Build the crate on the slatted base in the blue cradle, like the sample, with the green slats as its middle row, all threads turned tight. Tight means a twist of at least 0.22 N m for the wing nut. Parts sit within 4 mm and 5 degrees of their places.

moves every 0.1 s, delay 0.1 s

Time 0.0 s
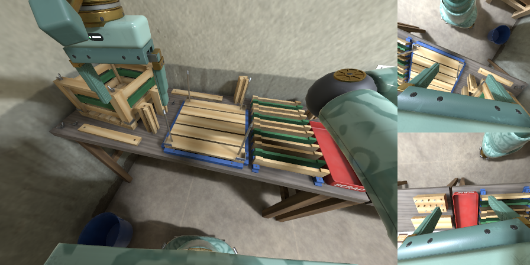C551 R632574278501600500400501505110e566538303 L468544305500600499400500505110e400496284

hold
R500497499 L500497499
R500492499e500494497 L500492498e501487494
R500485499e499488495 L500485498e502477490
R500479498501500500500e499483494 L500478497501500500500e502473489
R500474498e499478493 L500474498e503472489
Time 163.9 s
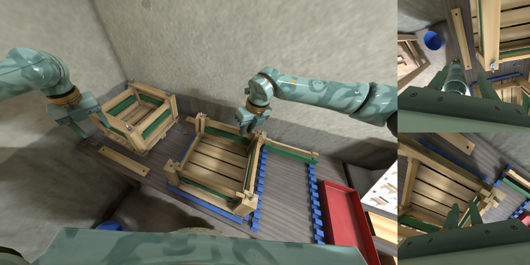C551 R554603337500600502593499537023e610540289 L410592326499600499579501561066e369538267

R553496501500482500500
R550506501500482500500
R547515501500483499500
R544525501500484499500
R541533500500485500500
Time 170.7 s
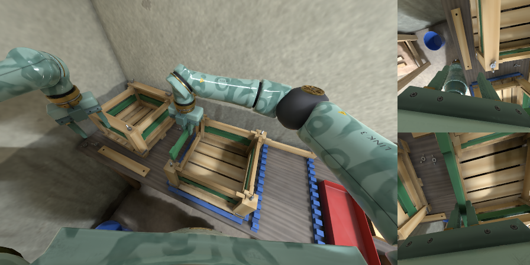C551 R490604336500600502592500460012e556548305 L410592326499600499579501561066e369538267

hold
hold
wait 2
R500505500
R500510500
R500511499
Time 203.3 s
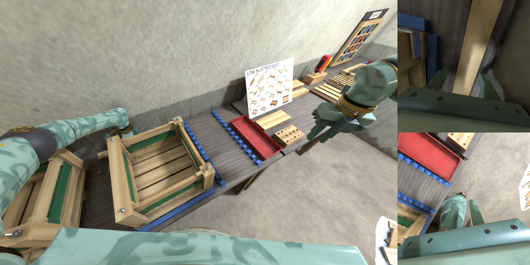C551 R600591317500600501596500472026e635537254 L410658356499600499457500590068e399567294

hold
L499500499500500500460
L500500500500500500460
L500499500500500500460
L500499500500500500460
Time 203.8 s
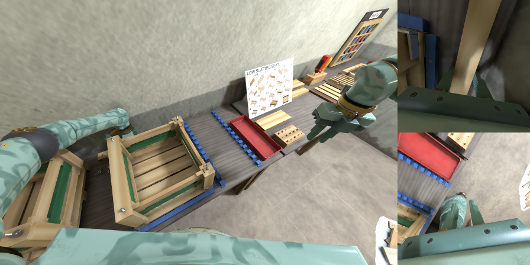C551 R600591317500600501596500472026e635537254 L410659356500600499457500590043e399567294

L500499500500500500490
L500499499500500500490
L500499499500500500490
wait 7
L500499500
hold
hold
L500490500
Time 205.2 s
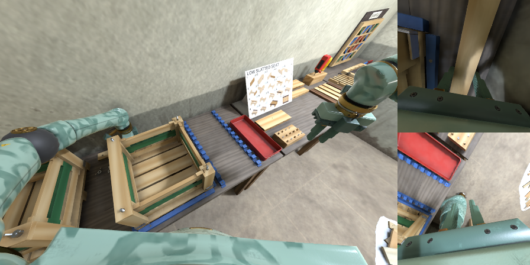C551 R600591317500600501596500472026e635537254 L410659356500600499457500590043e399567294

L500480499
L500467499
L500456499
L501449499e482472496
L502448499499499500500e486471497
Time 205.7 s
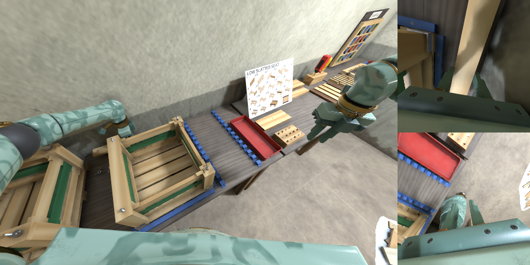C551 R600591317500600501596500472026e635537254 L410642356499600500457500590043e391557292

L506447498499496500500
L512448496499493500500
L516449495500491500500
L519451495500489500500
L524455493499486500500
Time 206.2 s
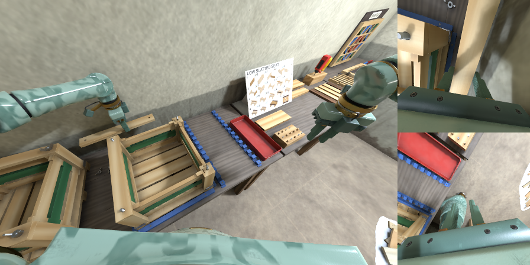C551 R600591317500600501596500472026e635537254 L416614354499600500446499584043e386543291

L530463492499483500500
L540477490499477500500
L549489488500472499500
L552496487500470499500e519485515
L552498487500469500500e523486517
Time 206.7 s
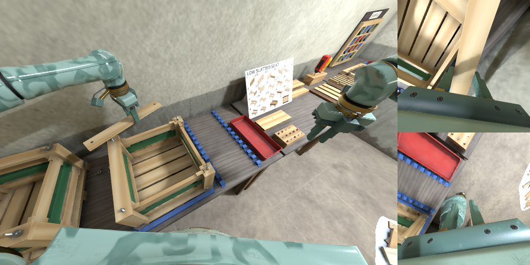C551 R600591317500600501596500472026e635537254 L437601349499600500416499554043e392534296

L551499487500470500500e525489517
L551499487500470499500
L552498487500469499500
L551499487500469500500
L551499487500470500500
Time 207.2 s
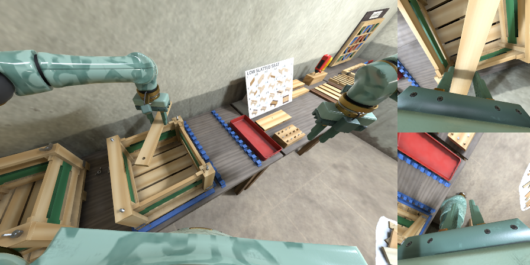C551 R600591317500600501596500472026e635537254 L465600342499600500400499498043e409527305

L550500487500471499500
L540504490500477499500
L529507493500483499500
L515507496500490499500
L505505498500496500500
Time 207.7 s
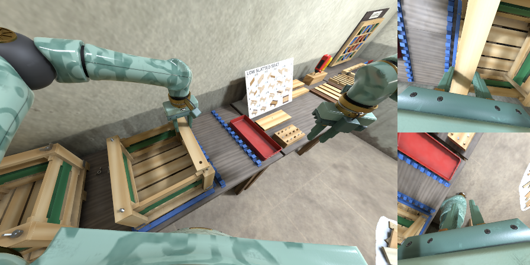C551 R600591317500600501596500472026e635537254 L487603337499600500410499456043e424525310

L501502499
hold
hold
hold
hold
L500505499500499499500
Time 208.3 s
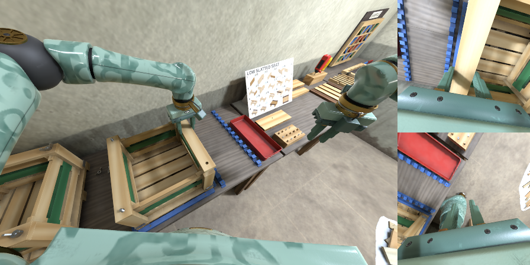C551 R600591317500600501596500472026e635537254 L488604337499600500411499454043e425525310

L500510499
L500512499
L500513500
L500513500
L500511499
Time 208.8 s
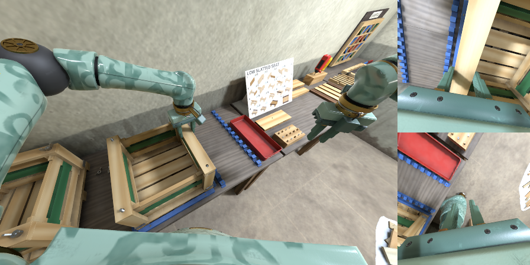C551 R600591317500600501596500472026e635537254 L488610337500600500411500453043e425530311

hold
hold
L500500500500499500500
hold
hold
L499500499500500500519
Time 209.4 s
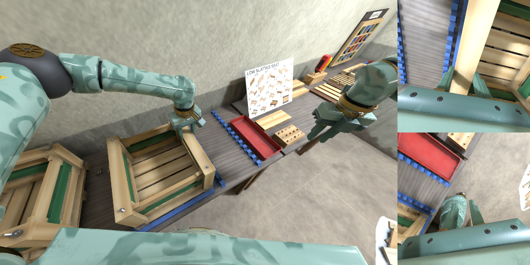C551 R600591317500600501596500472026e635537254 L488612337500600500412499453043e426531311

hold
hold
hold
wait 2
R494500503500499500500 L500492500
R487501508500498500534 L498484499500501500500
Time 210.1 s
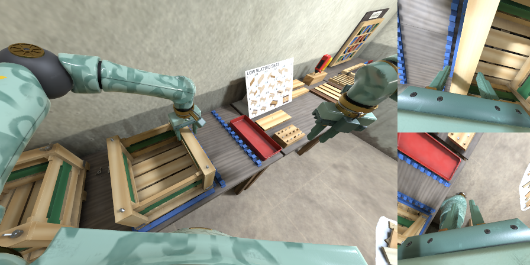C551 R599591318500600501596500473026e634537255 L488611337500600500412499453062e425530311

R477503515500497500500 L490480498500504500500
R468504521500496500500 L481479497500507500500
R463505524500494500500 L469484496500511500500
R461505525501494500500 L460490494500515500500
R459505526501494500500 L455492493500517500500
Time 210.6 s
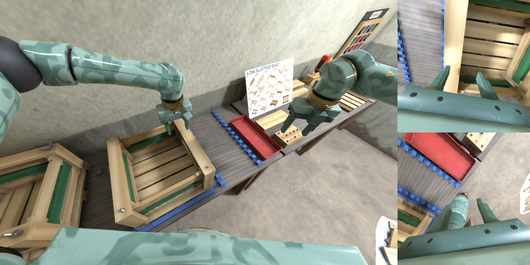C551 R582593329500600501598500482060e626538272 L475602335500600500405500469062e412525306

R460504526500494500500 L454492493499517500500
R460505526500494500500 L454493493499517501500
R460505526501494500500 L454493492500517501500
R460505526501494500500 L453493492500518500500
R461505525501494500500 L453493493500518500500
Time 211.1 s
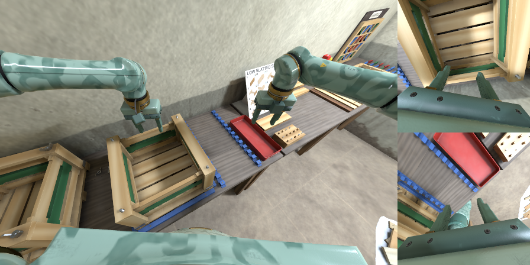C551 R560596344500600500600500493060e608539290 L450598331500600500400500502062e389527293

R463505524501495500500 L454493493499517501500
R467504522501495500500 L455493493499517501500
R475503517 L455493493500517501500
R484501511501498501500 L455493492500517501500
R493500505 L457493492500516501500
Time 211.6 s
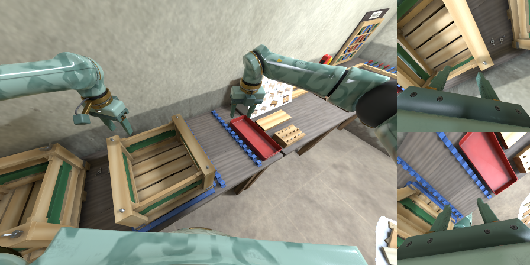C551 R544598355500600501600500500060e591540300 L425594327500600500406500534062e374530276

L461493493500514501500
L470495495499511500500
L480497497499507500500
L491498499500504501500
hold
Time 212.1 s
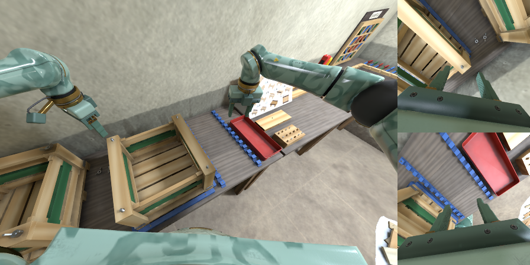C551 R544598355500600501600500501060e591541300 L410592325500600499414500551062e369533266

hold
hold
hold
B500500505
B500501513
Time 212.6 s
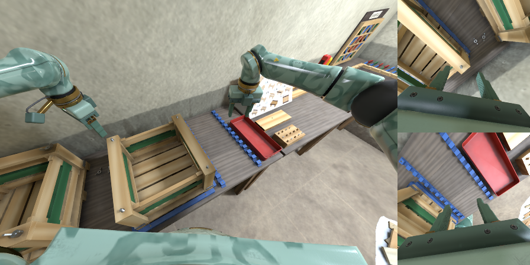C551 R544598355500600501600500501060e591541300 L410592325499600499414500551062e369532267

B500502522
B500503531
B500504540
B500505547
B500506555
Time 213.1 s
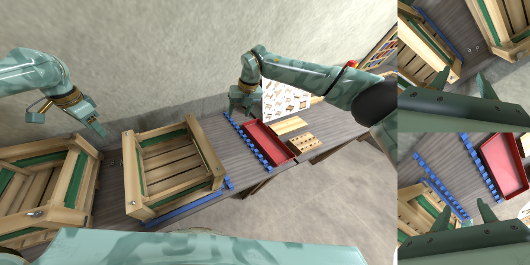C551 R544598355500600501600500501060e591541300 L410592325499600499414500551062e369532267

L499500499 B499506561
B499507567
B499507571
B500507575
B500508577
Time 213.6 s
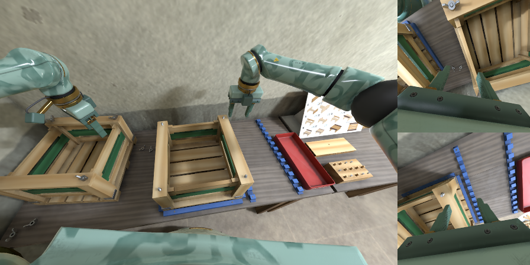C551 R544598355500600501600500501060e591541300 L410592325500600499414500551062e369533267

B499508579
B499508580
B499508580
B499508577
B499507575
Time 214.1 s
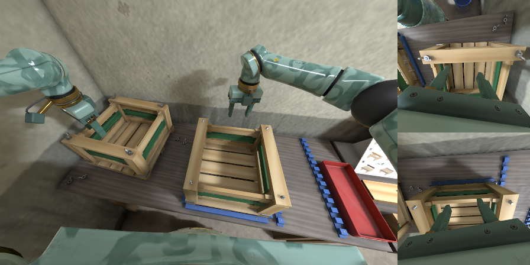C551 R544598355500600501600500501060e591541300 L410592325500600499414500551062e369533266

B500507571
B500507566
B500506559
B500505554
B500504546
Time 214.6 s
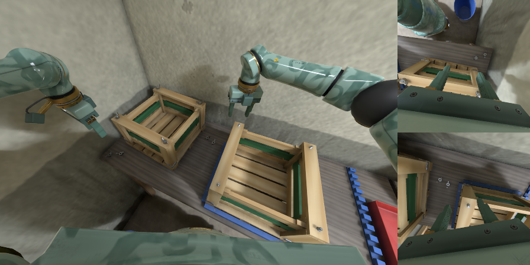C551 R544598355500600501600500501060e591541300 L410592325500600499414500551062e369533266

B499504537
B499503530
B500502521
B500501511
hold
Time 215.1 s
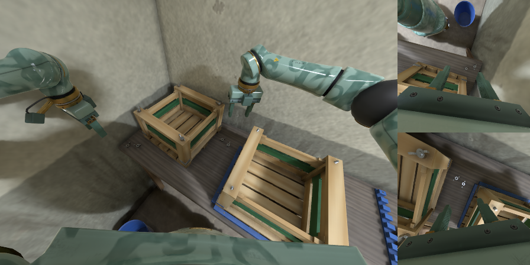C551 R544598355500600501600500501060e591541300 L410592325500600499414500551062e369533267

hold
hold
hold
hold
hold
Re500489500
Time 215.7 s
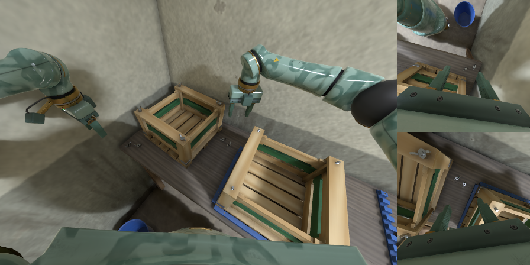C551 R544598355500600501600500501060e591541300 L410592325499600499414500551062e369533267

Re498481501
Re497480501
Re497481500
hold
hold
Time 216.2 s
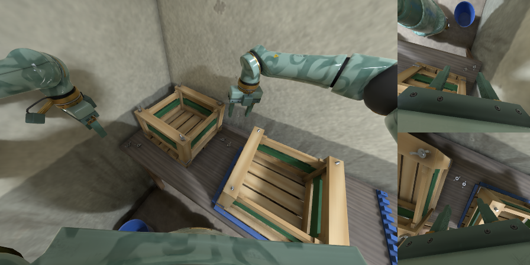C551 R544599355500600501600500501060e590532300 L410592325499600499414500551062e369533267

hold
R500507500
R500516500
R499528500
R499539500
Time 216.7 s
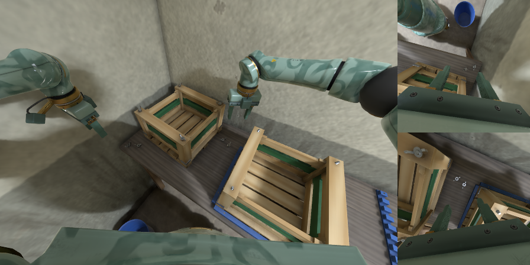C551 R544606356500600501600500501060e589536301 L410592325499600499414500551062e369533267

R499545500500499500500
R498547500
R498548500
R498548500
R499545500
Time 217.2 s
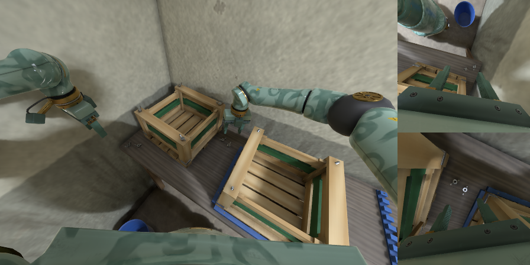C551 R543632356500600501600500502060e583552301 L410592325499600499414500551062e369533267

R499541500
R498531500501499499500
R499520500
R500510500500500500500
hold
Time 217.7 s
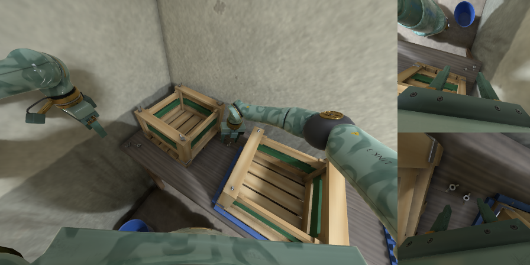C551 R542647356501600501600499502060e577562301 L410592325499600499414500551062e369533267

hold
hold
R499505500
R499512499
R499517499
R500519500501500500500
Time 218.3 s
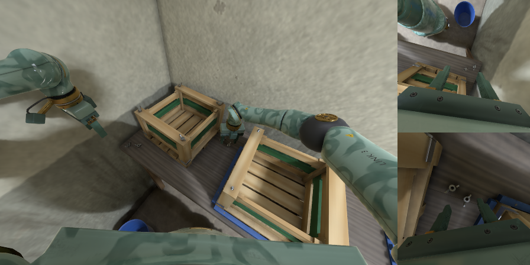C551 R542651356501600501600499502060e575565300 L410592325499600499414500551062e369533267

R500517500
R500511500
R500505499
R500501500
hold
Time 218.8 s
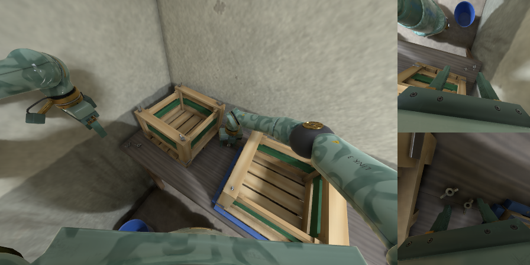C551 R542658356501600501600499502060e572568299 L410592325499600499414500551062e369533267

hold
R500499500500500500460
R500499500500500500460
R500499500500500500460
R500500499500500500480
hold
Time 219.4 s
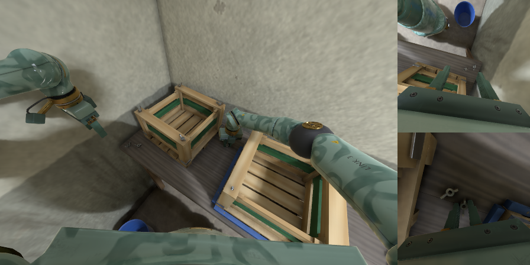C551 R542657356501600501600499502015e571568299 L410592325499600499414500551062e369533267

hold
R501500500
hold
hold
R500491500 L501507503500502500500
R500480500 L502516508500505500472
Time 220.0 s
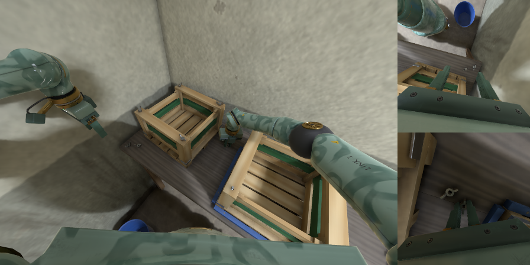C551 R542657356501600501600499502015e572567300 L410592326499600499414500551062e369533267

R500467500 L503527514500509500500
R501456499 L503536519500512500500
R502449498499499500500 L503542522501513500500
R504446497499497500500 L504545523501515500500
R510447493499494500500 L504546524501515500500
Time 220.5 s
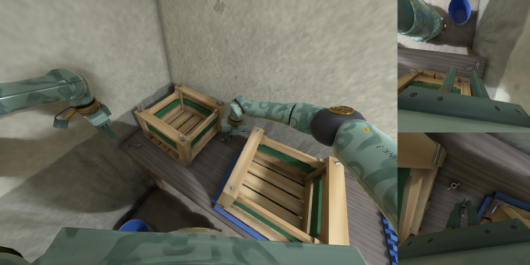C551 R542635356501600502600499503015e584552301 L412611335499600499426500568034e375540278

R516450489499491500500 L504545524501515500500
R519450487499488500500 L505546524501515500500
R520452486499486500500 L505545523501514500500
R523457484499485500500 L504544523501514500500
R525465483499484500500 L503540521501514500500e526522519
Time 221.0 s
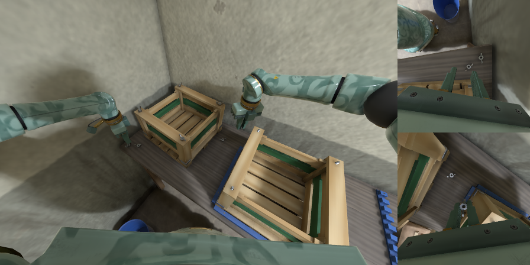C551 R551608350500600502597499524015e600534296 L414636348500600498448501585034e387553290

R526477482499482500500 L503530516501510500500
R528486481500481500500 L502519511502506500500
R529491480500481500500 L500509505501503500500
R528492481499482500500 L500502501501501500500
R527493481499482500500 L500500500
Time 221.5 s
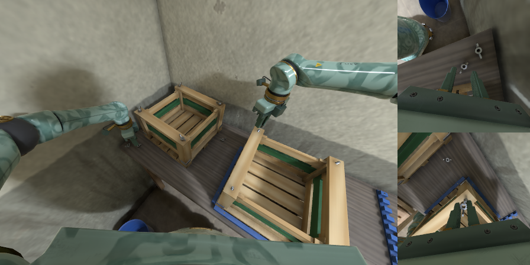C551 R566599340500600502583499555015e614528285 L415648354500600499460501592034e394559295

R528493481500481500500
R528493481500481500500
R528494481500482500500
R527493481500482499500
R527493481499482499500
